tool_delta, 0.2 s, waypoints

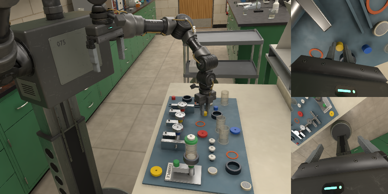R -135 241 723, 0 100 0, -55 0 -83, 110. L 264 711 1123, 0 100 0, 89 0 45, 23. Camera 738, -4 46 89, 100 9 0

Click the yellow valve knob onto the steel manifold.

R500500500 L500500500500500500489
